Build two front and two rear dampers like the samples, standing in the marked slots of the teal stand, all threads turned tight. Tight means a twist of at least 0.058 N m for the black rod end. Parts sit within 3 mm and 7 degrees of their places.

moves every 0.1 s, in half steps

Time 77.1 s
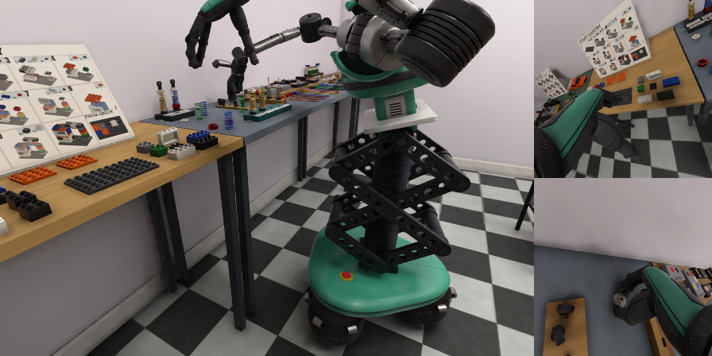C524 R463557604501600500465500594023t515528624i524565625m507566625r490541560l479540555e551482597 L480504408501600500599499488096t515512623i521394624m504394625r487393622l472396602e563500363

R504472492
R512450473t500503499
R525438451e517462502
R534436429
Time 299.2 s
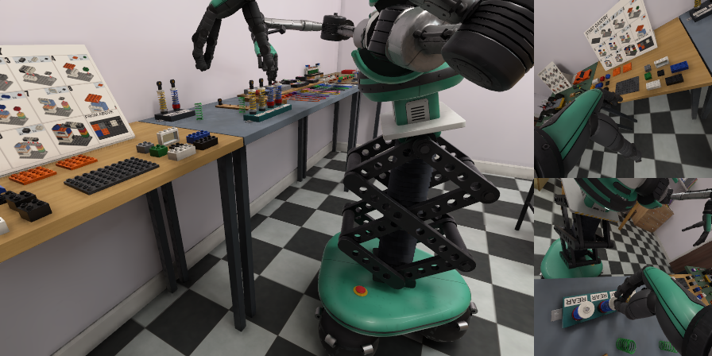C524 R506527544501600500533500406005t515536625i525555626m507556626r490540566l479539560e573483588 L487504390501600500599499487096t515512623i521394624m504394625r487393622l472396602e570499345

R501500502500504500500t501512496i498496498m499495498r500501498l500500498
R500500500500526500500t502516495i498496497m499494498r500500497l500500497
R502500499500560500500t502512496m499495498r500500497e553498523
R502500499500588500500r500500497l501501497
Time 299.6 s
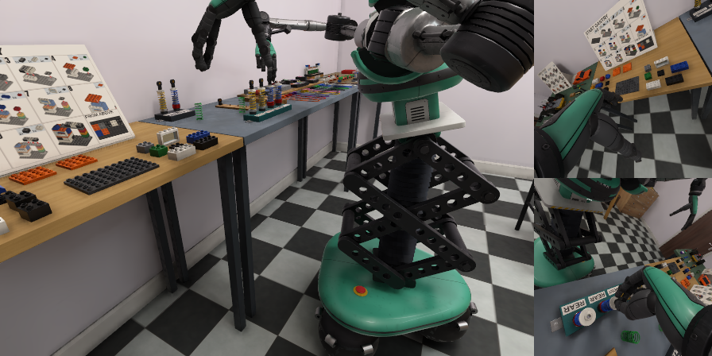C524 R506527544501600500506500400003t515538624i524555625m506556625r490540563l479539557e578483590 L487504390501600500599499487096t515512623i521394624m504394625r487393622l472396602e570499345

R502500499500600500500i499494498m500494497r500500497
R500498497501604502500t502513496i499493498m500493497r500500497l501501498e583502523
R500498497501604502500t502514495r500500497l500500498
R499498496500602500500t502515495i498493497m500492497l500500498
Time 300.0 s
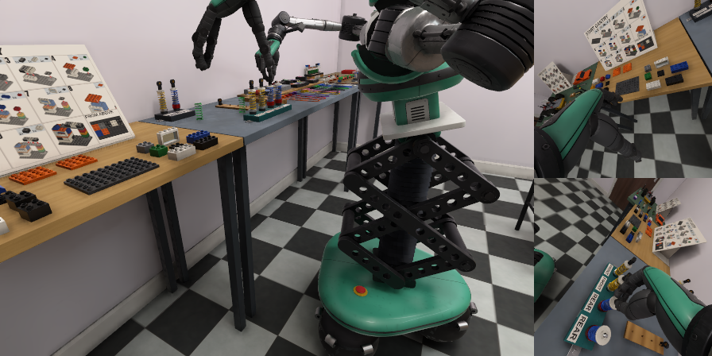C524 R506527543501600501437502423003t515538624i524555625m506557625r491540559l479540554e594484595 L487504390501600500599499487096t515512623i521394624m504394625r487393622l472396602e570499345

R498500497498600501500r500501497l500500498e545496503
R498500497500598503500l500501498
R498500497501598502500
R497500500500600500500i499494498m499492496r499501499l500501499
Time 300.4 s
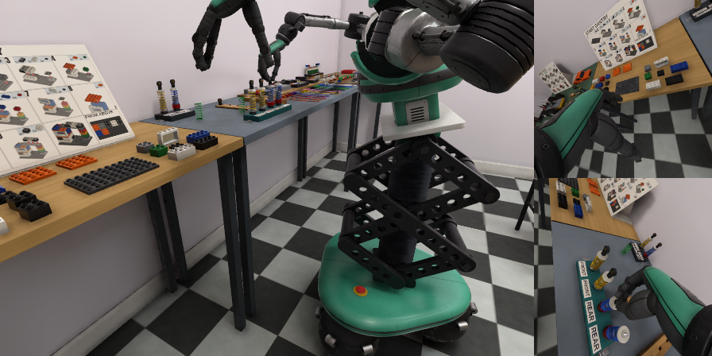C524 R506527542501600500402501482003t514538624i523554625m507557626r491541557l479541552e600482595 L487504390501600500599499487096t515512623i521394624m504394625r487393622l472396602e570500345

R497500500500602500500e463460488
R497500500500604500500
R496500501500604500500t504515495m499491496r500501499
R496500501502604499500e411446459
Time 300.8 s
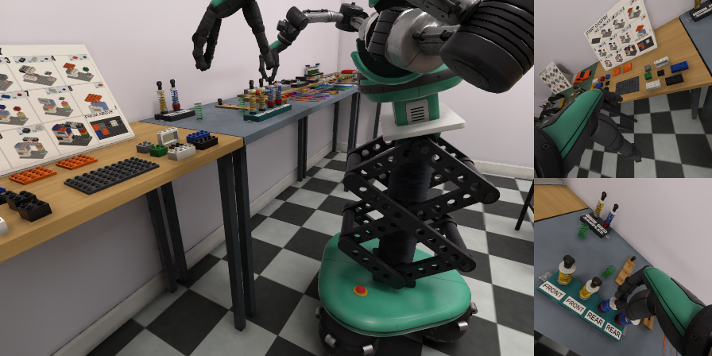C524 R505527543500600499415501553003t513537624i524553625m507558626r490542556l478542551e590474591 L487504390501600500599499487096t515512623i521394624m504394625r487393622l472396602e570500345

R497500502502604499500
R502500499500474500500t506515494i499496498m498489495r500501499
hold
hold
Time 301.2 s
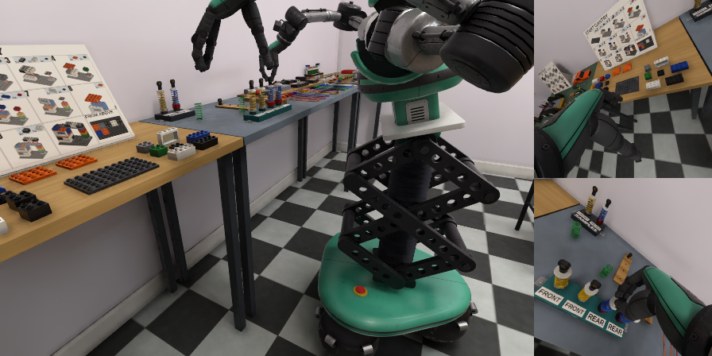C524 R505527543500600499414500551003t515538624i524554625m506556625r490543556l478542551e587473590 L487504390501600500599499487096t515512623i521394624m504394625r487393622l472396602e570499345

Rt504515495m500492496
hold
R499500498500510500500
R500500503500536500500e472476483
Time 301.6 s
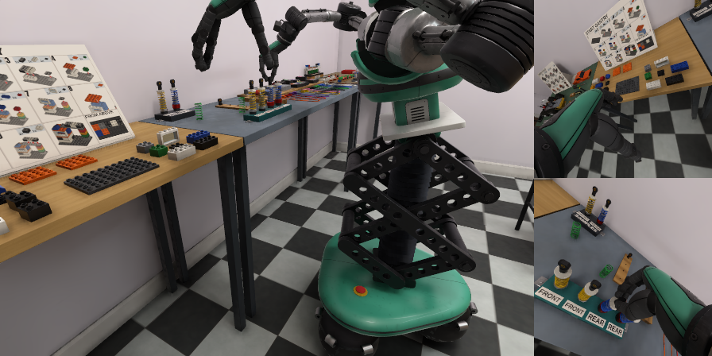C524 R505527542500600500415500553003t515537624i524555625m507557625r490543556l478542551e587473591 L487504390501600500599499487096t515512623i521394624m504394625r487393622l472396602e570499345

R500500503500560500500
R498500501499570498500
R499500498499562498500t506515495m498489495
R500500500500538500500
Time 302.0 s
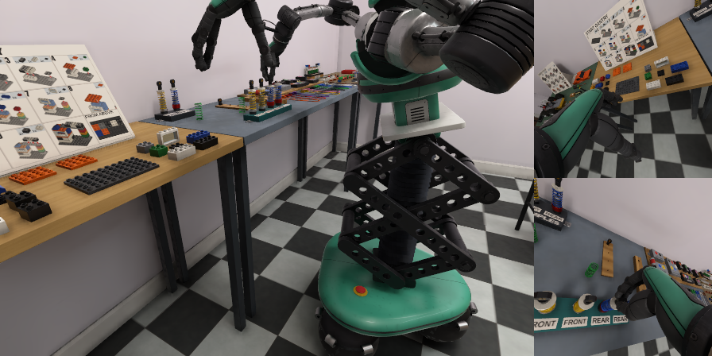C524 R505527543500600499449501586003t512537624i524553624m507559626r490543556l478542551e577468585 L487504390501600500599499487096t515512623i521394624m504394625r487393622l472396602e570500345

hold
hold
hold
R500500500499534498500t509516494i499497499m499489495
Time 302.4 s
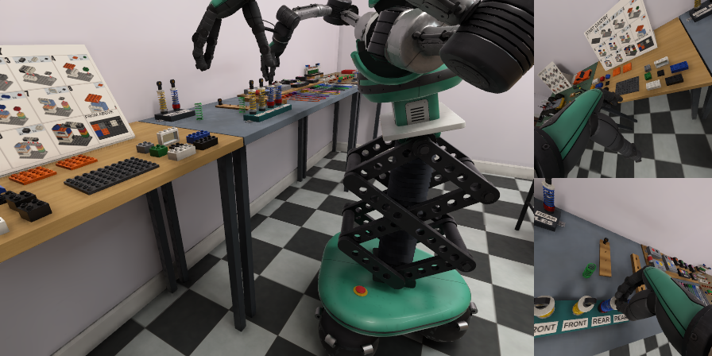C524 R505527543500600499452501588003t512537624i524553624m506559626r490543556l478542551e575467584 L487504390501600500599499487096t515512623i521394624m504394625r487393622l472396602e570500345

R500500500499562498500e453484465
R499500498502550499500
hold
hold
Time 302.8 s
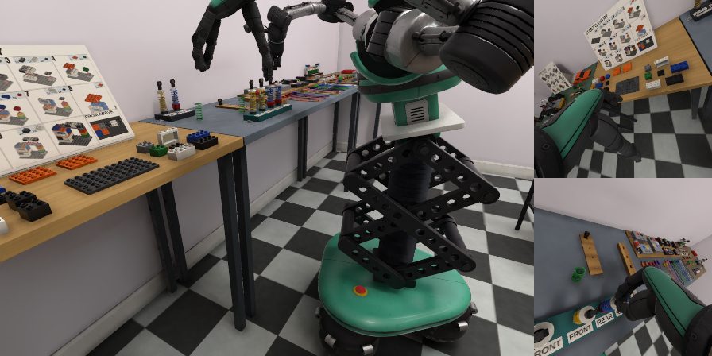C524 R504527543500600500479500598004t512537624i523553624m506559626r490543556l478542551e569465579 L487504390501600500599499487096t515512623i521394624m504394625r487393622l472396602e570500345

hold
hold
Rt510516495
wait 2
R502498499500490500500t506508498i500499500m500494498
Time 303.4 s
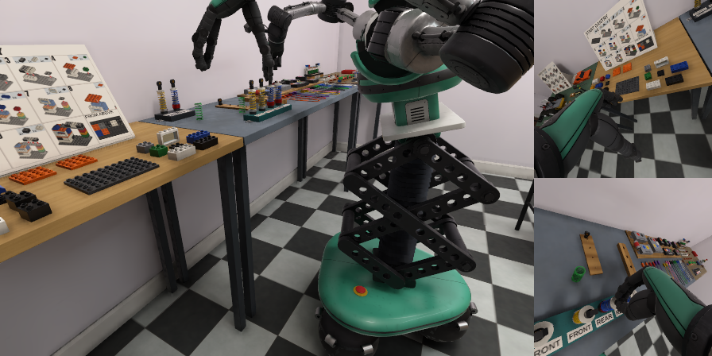C524 R505527543500600500478500597004t512537624i523553624m506559626r490543556l478542551e569465579 L487504390501600500599499487096t515512623i521394624m504394625r487393622l472396602e570500345

R502500499500480500500t500500499i500499500m500499500
R503500500498474501500t500499500i500501500m500501500
R503500500500474500500t500499500i500502500m500502500
R500498500500478500500t501499500i500503500m500503500
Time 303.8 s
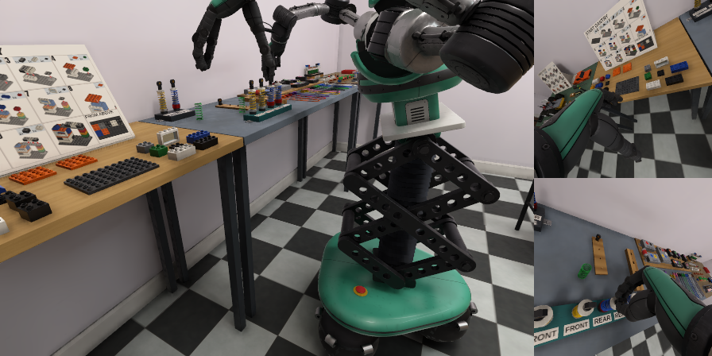C524 R505527543501600500460500592008t512535624i524555625m506561626r490543556l478542551e572466582 L487504390501600500599499487096t515512623i521394624m504394625r487393622l472396602e570500345

R500498500500482500500t501498500i500503500m500503500
Rt501492500i500510500m500507499r500499504l500499502
Rt502491500i500511500l500498505
Rr500498507l500499504
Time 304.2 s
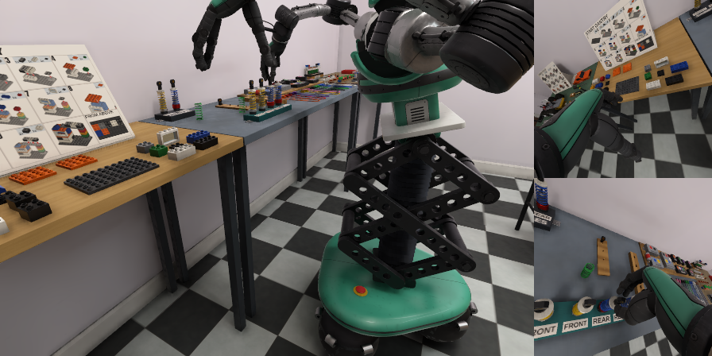C524 R505527543501600500455501589021t513529624i524563625m506567625r490542559l478540553e574467583 L487504390501600500599499487096t515512623i521394624m504394625r487393622l472396602e570500345

hold
R500498500t501499500r500500503l500500502
R500484500500498500500r500500502
R497464502t501503500i500499500m500497500r500499503l501499504
